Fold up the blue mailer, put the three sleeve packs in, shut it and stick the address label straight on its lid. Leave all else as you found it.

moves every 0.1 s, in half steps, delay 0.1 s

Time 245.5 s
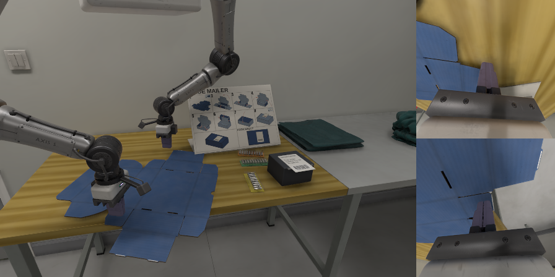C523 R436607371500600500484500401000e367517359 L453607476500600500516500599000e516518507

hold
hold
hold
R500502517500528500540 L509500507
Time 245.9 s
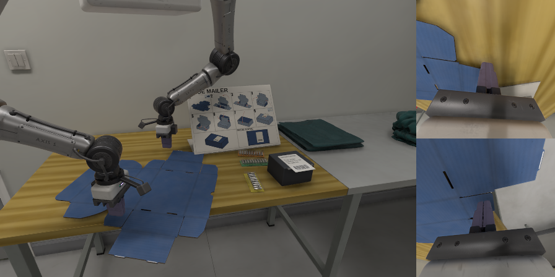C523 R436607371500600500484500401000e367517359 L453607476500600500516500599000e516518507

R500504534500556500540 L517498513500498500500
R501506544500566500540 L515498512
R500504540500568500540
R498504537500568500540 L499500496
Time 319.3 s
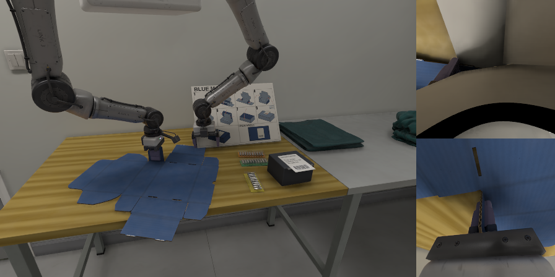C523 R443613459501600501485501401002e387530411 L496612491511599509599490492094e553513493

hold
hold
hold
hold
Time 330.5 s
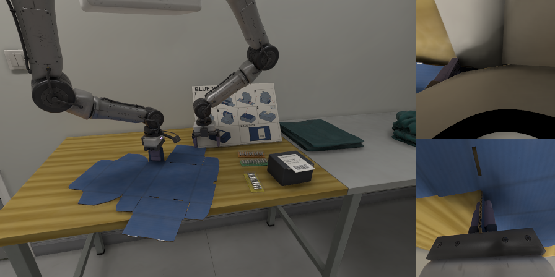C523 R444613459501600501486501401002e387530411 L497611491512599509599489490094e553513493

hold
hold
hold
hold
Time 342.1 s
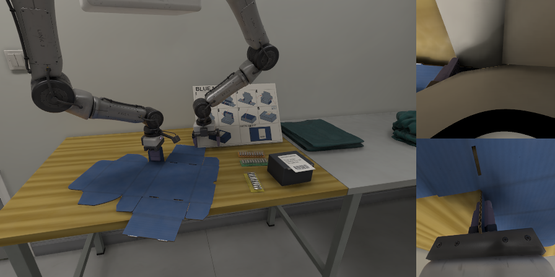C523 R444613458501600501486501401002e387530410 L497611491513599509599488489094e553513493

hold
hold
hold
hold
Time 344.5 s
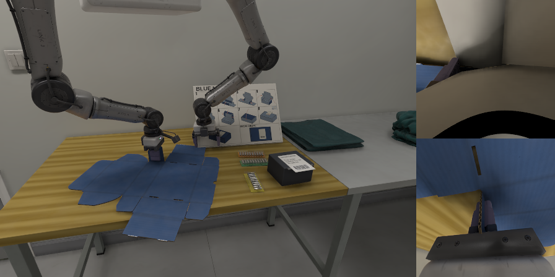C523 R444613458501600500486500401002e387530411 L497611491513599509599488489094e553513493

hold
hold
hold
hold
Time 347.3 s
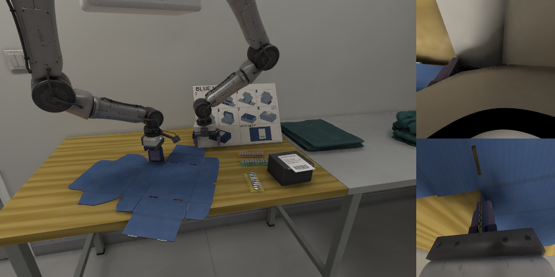C523 R444613458501600500486500401002e387530411 L497611491512599509599489490094e553513493

R450522467488502519500
hold
L541512519501494504500
hold
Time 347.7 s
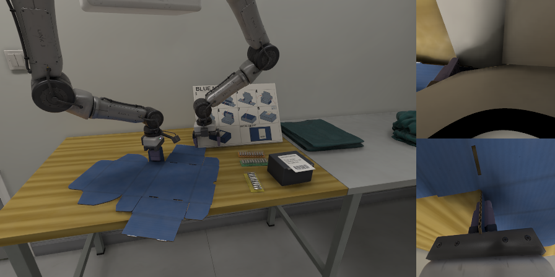C523 R444613458501600500485500401002e387530411 L497611491512599509599488491094e553513493

L540512517
hold
hold
hold
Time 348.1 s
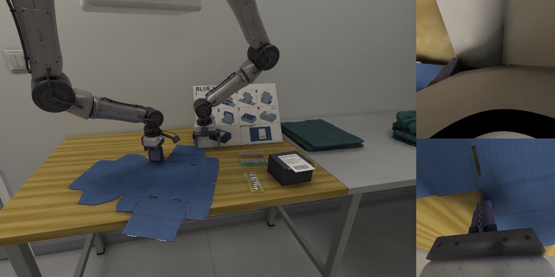C523 R444613458501600500485500401002e387530411 L497611491512599509599488491094e553512493

R450520467
hold
L541512519501494504500
hold
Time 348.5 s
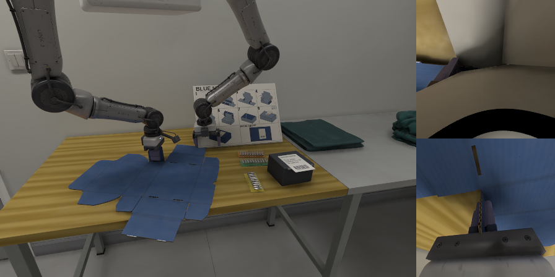C523 R444613458501600500485500401002e387530411 L498611491512599509599489491094e553512493

hold
hold
hold
hold
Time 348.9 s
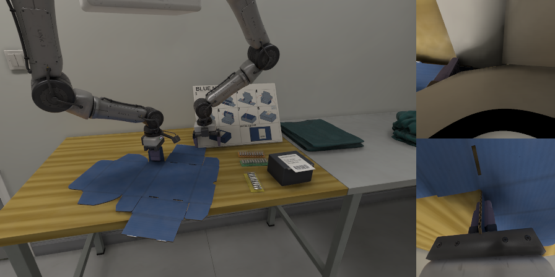C523 R444613458501600500485500401002e387530411 L498611491512599509599489492094e554512493

hold
hold
L540512517
hold
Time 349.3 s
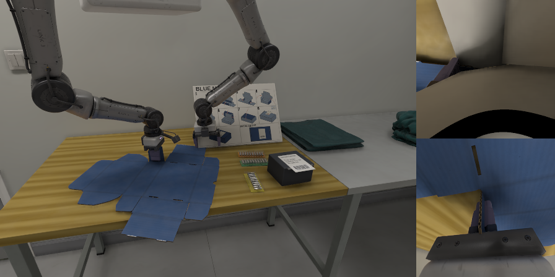C523 R444613458501600500485500401002e387530411 L498611491512599509599489492094e554512493

hold
hold
L541512519501494504500
R450522467489504517500
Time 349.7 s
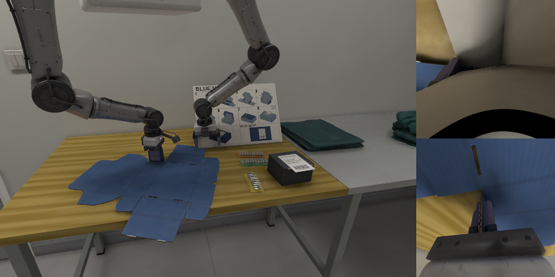C523 R444613458501600500485500401002e387530411 L498611491512599509599489492094e554512493

hold
hold
R450520467
hold
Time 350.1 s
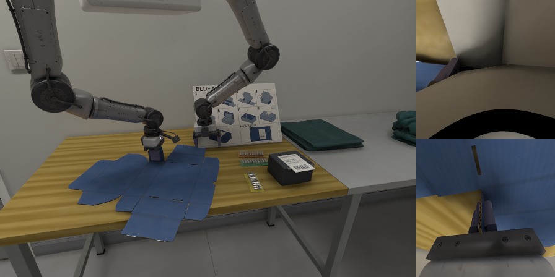C523 R444613458501600501485501401002e387530410 L498611491512599509599489492094e554512493

hold
hold
hold
L540512517
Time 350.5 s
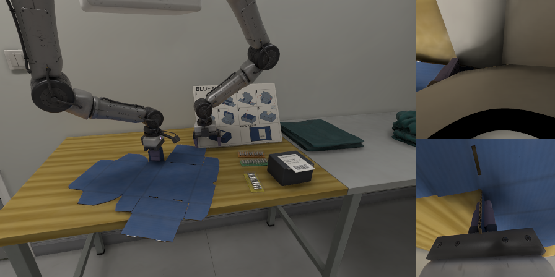C523 R444613458501600500485501401002e387530411 L498611490512599509599489492094e554512493

hold
hold
R450522467 L538512518501494502500
hold
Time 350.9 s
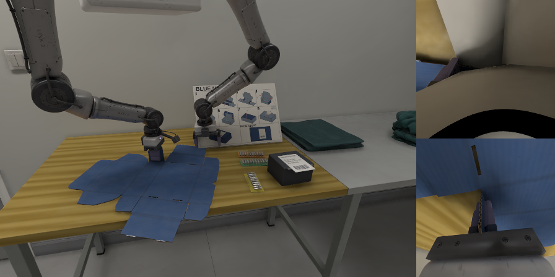C523 R444613458501600500485500401002e387530411 L498611490512599510599489492094e554512493

L538512518499494504500
hold
hold
hold
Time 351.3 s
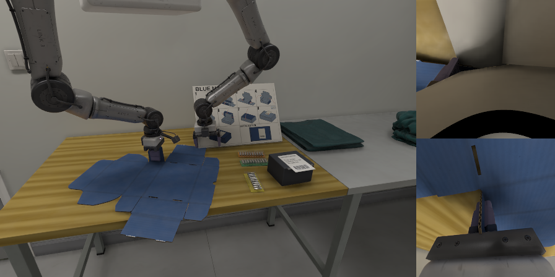C523 R444613458501600501485501401002e387530411 L498611490512599509599489493094e554512493

L538512518
hold
hold
hold
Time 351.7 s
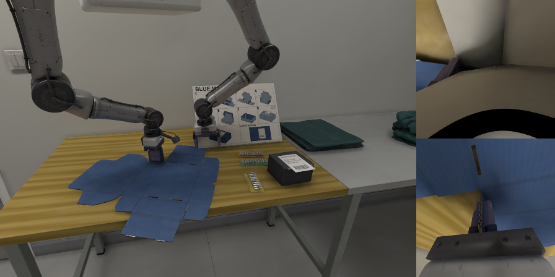C523 R444613458501600500485501401002e387530411 L498611490512599509599489493094e554512493

hold
hold
R451522469
L540512517501494504500
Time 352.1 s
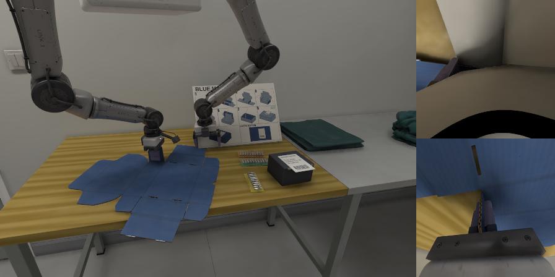C523 R444613458501600500484501401002e387530411 L498611490512599509599489494094e554512493

L540512517
hold
hold
hold
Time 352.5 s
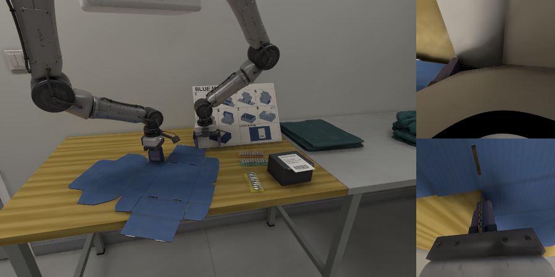C523 R444613458501600500484500401002e387530411 L498612490512599509599489494094e554512493

hold
hold
hold
hold
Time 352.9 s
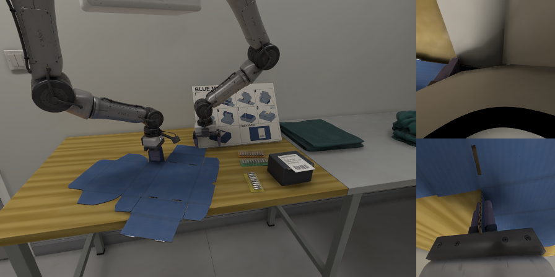C523 R444613458501600500484500401002e387530411 L498612490512599509599489495094e554512493

hold
L540510517
hold
hold
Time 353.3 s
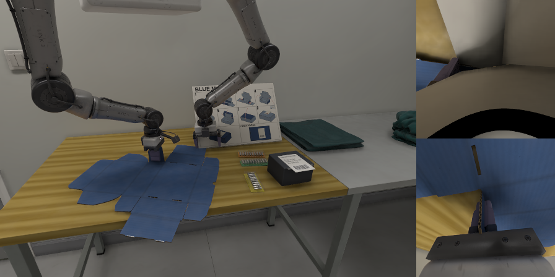C523 R444613458501600500484501401002e387530411 L498612490511599509599489495094e554512493

hold
R450522467488502519500
hold
hold
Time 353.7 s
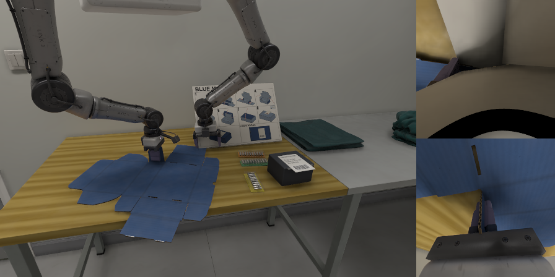C523 R444613458501600500484501401002e387530411 L498611490511599509599489495094e554512493

L540510517501494504500
hold
R451522469
hold
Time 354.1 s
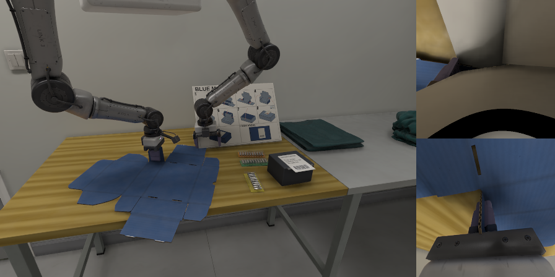C523 R444613458501600500484500401002e387530411 L498611490512599509599489495094e554512493

hold
hold
hold
hold
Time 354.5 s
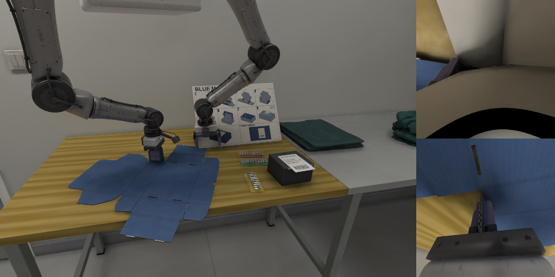C523 R444613458501600500484500401002e387530411 L498611490511599510599489496094e554512493

hold
hold
hold
hold
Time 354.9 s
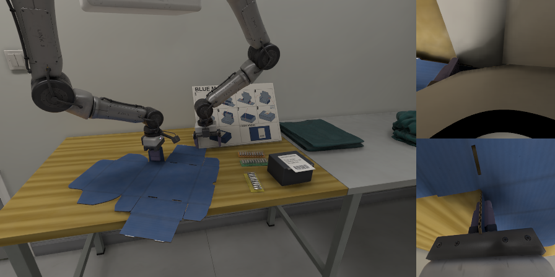C523 R444613458501600500484500401002e387530411 L498612490511599509599489496094e554512493

L540512517501496502500
hold
hold
R451520469487504517500 L540510515
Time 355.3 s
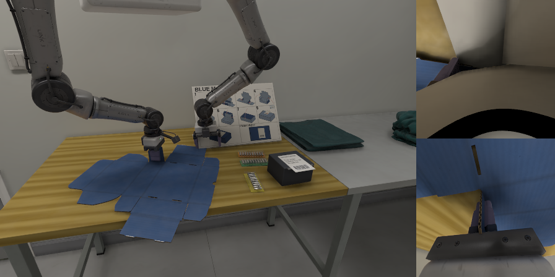C523 R444613458501600500484500401002e387530411 L498612490512599509599489496094e554512493

L540510515501496504500
hold
hold
hold
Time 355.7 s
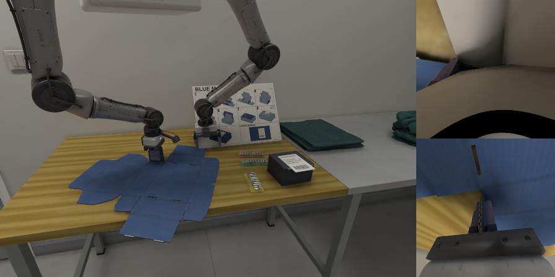C523 R444613458501600500483500401002e387530411 L498612490511599510599489496094e554512493

hold
hold
L540510517501496502500
hold
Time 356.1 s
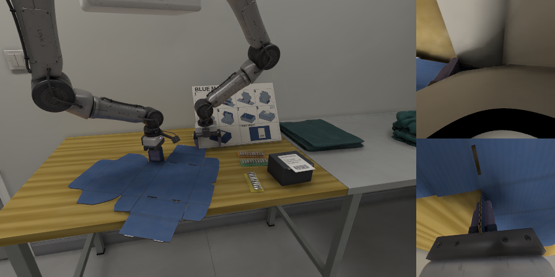C523 R444613458501600500483500401002e387530411 L498612490511599510599489497094e554512493

hold
hold
hold
hold
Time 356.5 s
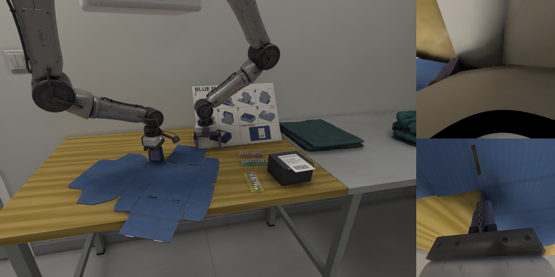C523 R444613458501600500483500401002e387530411 L498612490511599510599489497094e554512493

hold
hold
hold
L540512517501494502500
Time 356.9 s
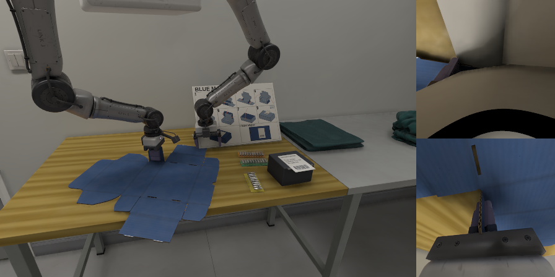C523 R444613458501600500483500401002e387530411 L498611490511599510599489497094e554512493

hold
hold
L540510517501496504500
hold
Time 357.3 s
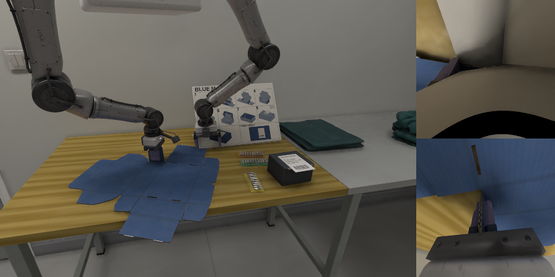C523 R444613458501600500483500401002e387530411 L498612490511599510599489497094e554512493

hold
hold
hold
hold
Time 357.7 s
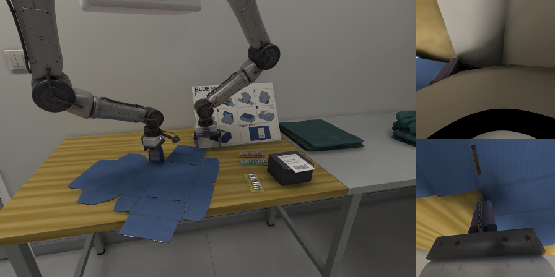C523 R444613458501600500483500401002e387530411 L498612490511599510599489498094e554512493

hold
hold
L540510517
L540510515501496502500
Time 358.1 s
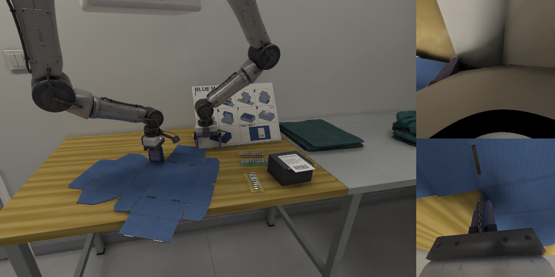C523 R444613459501600500483500401002e387530411 L498612490511599510599489498094e554512493

hold
hold
hold
L540510517
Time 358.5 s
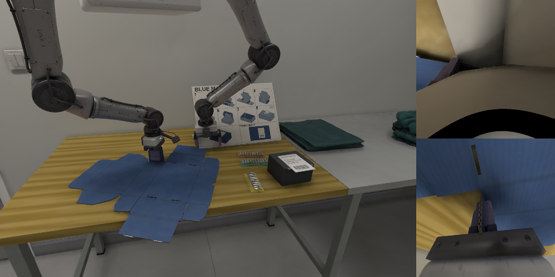C523 R444613458501600500483500401002e387530411 L498612490511599510599489498094e554512493

hold
hold
hold
hold
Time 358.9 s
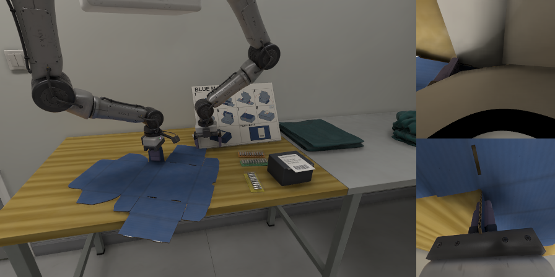C523 R444613458501600500483500401002e387530411 L499612490511599510599489498094e554512493

hold
L540510517501496502500
hold
R452522468489504517500 L540510517501496502500
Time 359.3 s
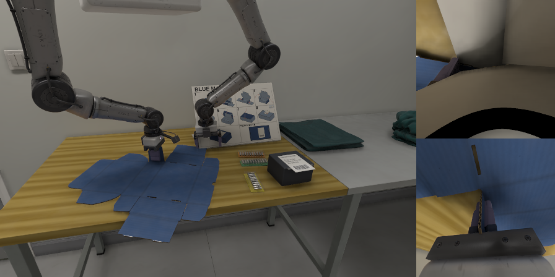C523 R444613458501600500483500401002e387530411 L498612490511599510599489499094e554512493

L540510517
hold
hold
hold
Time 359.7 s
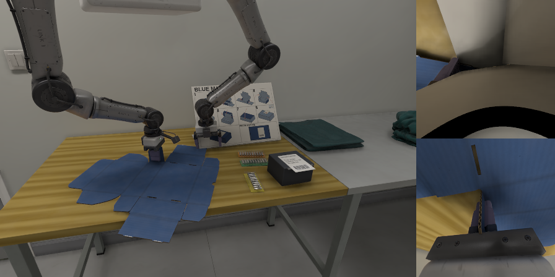C523 R444613459501600500483500402002e387530411 L499612490511599510599489499094e554512493

L540510517
hold
R450520467
R450520467 L540510517501496502500
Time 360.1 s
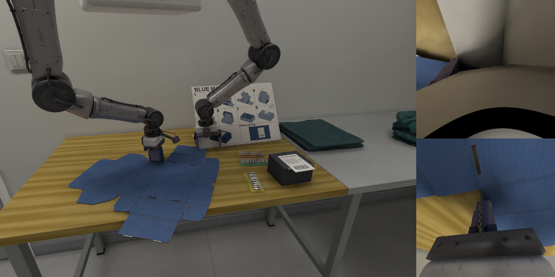C523 R444613458501600500482500402002e387530411 L499612489511599510599489499094e554512493

hold
hold
hold
L540510517
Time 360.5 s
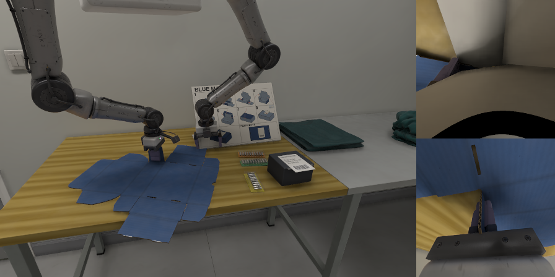C523 R444613458501600500482500402002e387530411 L499612489511599510599489499094e554512493

hold
hold
hold
L540510517501496502500
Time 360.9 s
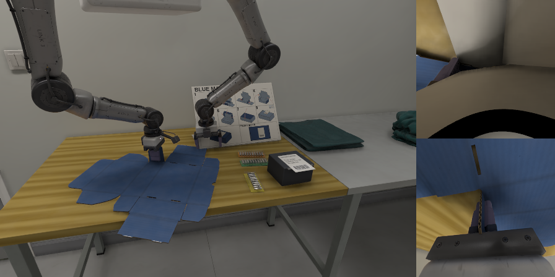C523 R444613458501600500482500402002e387530411 L499612489511599510599489499094e554512493

hold
hold
hold
L540510517501496502500
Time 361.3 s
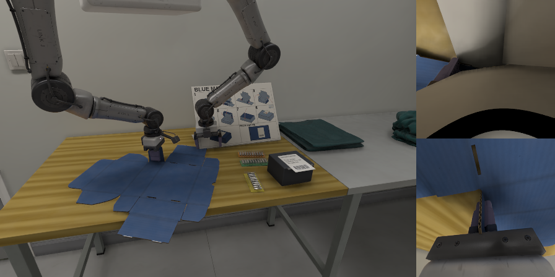C523 R444613458501600500482500402002e387530411 L499612489511599510599489500094e554512493

hold
hold
hold
hold
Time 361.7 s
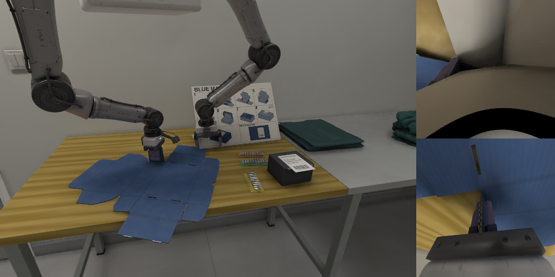C523 R444613458501600500482500402002e387530411 L499612489511599510599489500094e554512493

hold
L540510517
hold
hold
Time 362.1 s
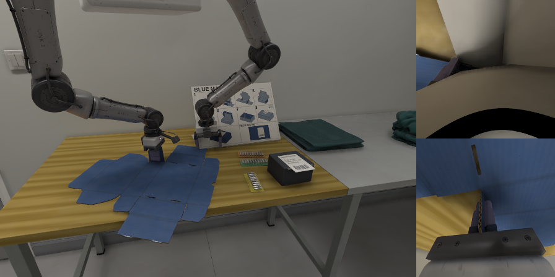C523 R444613458501600500482500402002e387530411 L499612489511599510599489501094e554512493

L542510517501496502500
hold
hold
hold
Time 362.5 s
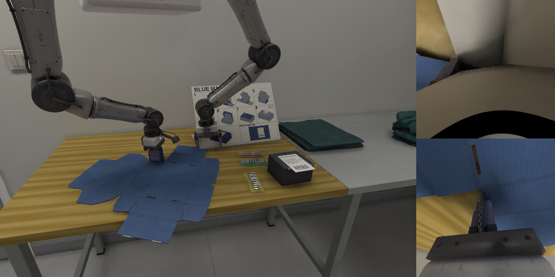C523 R444613458501600500482500402002e387530411 L499612489510599510599490501094e554512493

hold
hold
hold
hold
